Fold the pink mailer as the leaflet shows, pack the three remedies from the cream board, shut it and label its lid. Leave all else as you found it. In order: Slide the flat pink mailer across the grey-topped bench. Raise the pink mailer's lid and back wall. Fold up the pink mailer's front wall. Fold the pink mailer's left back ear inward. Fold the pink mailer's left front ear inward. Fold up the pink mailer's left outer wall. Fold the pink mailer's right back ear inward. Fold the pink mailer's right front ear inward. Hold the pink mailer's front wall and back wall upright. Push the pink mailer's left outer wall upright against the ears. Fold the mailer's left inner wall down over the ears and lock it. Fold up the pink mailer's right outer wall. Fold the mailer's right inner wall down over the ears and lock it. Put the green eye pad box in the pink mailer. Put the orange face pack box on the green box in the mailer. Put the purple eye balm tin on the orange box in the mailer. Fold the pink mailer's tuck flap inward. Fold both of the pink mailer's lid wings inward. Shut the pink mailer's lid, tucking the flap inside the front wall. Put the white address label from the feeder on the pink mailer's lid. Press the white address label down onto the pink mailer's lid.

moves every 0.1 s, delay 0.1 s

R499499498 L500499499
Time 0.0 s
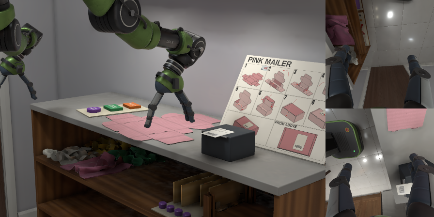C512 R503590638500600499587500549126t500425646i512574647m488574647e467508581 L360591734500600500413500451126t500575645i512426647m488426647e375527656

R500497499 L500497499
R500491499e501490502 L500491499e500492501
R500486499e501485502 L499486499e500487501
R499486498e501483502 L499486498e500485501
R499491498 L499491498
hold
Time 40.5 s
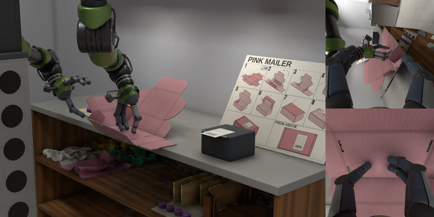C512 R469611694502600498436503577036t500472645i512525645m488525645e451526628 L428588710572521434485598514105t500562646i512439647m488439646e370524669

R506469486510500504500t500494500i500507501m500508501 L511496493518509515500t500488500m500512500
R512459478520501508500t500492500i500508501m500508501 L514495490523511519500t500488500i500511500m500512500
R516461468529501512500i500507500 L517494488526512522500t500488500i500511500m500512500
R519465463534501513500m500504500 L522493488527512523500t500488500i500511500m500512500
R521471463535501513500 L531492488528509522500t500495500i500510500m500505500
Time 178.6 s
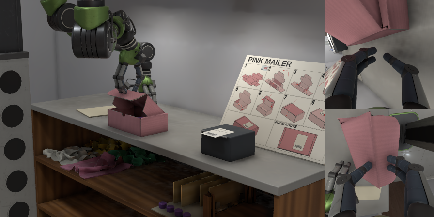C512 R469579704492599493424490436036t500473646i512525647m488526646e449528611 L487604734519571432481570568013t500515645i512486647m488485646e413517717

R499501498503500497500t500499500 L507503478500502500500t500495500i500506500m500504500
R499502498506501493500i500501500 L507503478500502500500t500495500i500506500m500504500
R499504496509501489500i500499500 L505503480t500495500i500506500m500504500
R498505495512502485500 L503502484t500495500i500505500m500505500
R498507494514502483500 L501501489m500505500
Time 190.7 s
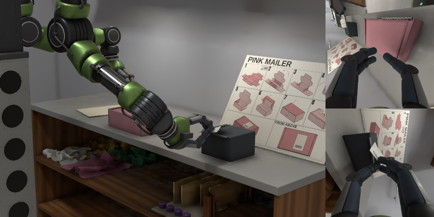C512 R528590614575509566507400506000t500494644i512504646m488505645e432525626 L467586727549564441459576550014t500516645i512485646m488485647e380527697

R496481564497471502500
R497491574496468502500
R496494577496469502500
R492496579495472502500
R486497579495476503500
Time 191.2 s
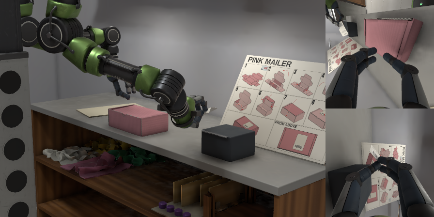C512 R526583640544516588507401515000t500494644i512504646m488505645e426524620 L467586727549564441459577549014t500516645i512485646m488485647e381527697

R481497578495481502500
R473498576495487502500
R466499574494493502500
R459500566494501502500
R455500554495508502500
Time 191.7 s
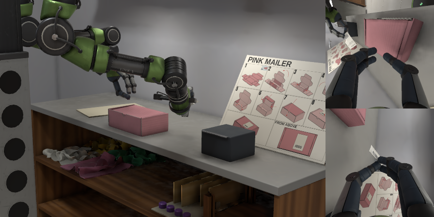C512 R517583672524525594506403524000t500494644i512504646m488505645e425524607 L467586727549564441459576550014t500516645i512485646m488485647e380527697

R452501543496514502500
R453501533497517502500
R455500525498518502500
R457500520498519502500
R458500518498519502500
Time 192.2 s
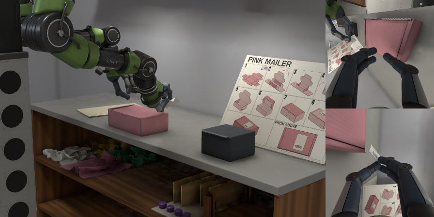C512 R499584687541532585515405529000t500494644i512504646m488505645e425521586 L467586727549564441459577549014t500516645i512485646m488485647e381527697

R458500518498520502500
R457501519498521502500
R457500519499522501500
R459500518499521501500
R464500515499518501500
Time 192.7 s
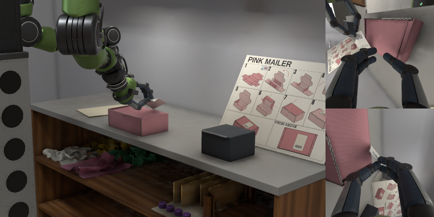C512 R483585695563536569524407526000t500494644i512504646m488505645e446521578 L467586727549564441459576550014t500516645i512485646m488485647e381527697

R475500509499512501500
hold
hold
hold
hold
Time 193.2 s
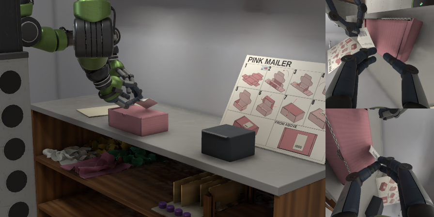C512 R476585698571537560528407524000t500494644i512504646m488505645e453524586 L467586727549564441459577549014t500516645i512485646m488485647e380527697

R500499500499500500500 L500500499
R499500501496499498500t500502500i500499500m500499500 L502499497500500501500
R498501501492497495500t500499500i500501500m500501500 L505498494500501502500
R496502500488495492500t500498500i500502500m500502500 L510497490501501504500
R496503500486493490500t500497500i500503500m500503500 L513497487501501506500
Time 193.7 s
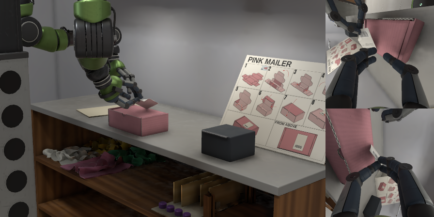C512 R476585698571538559525408529000t500494644i512505646m488505645e453525588 L468586726548565441458576550014t500516645i512485646m488485647e381527697

R496503500484492489500t500496500i500504500m500504500 L515497485501501507500
R497504500484493490500t500492500i500508500m500508500 L516497484501501507500
R497505500487495495500t500490501i500508501m500507501 L516496484500501507500
R497507500490497500500t500490501m500506501 L516496484501500507500
R498509500493499504500t500492501i500504501m500504501 L515496484500500507500
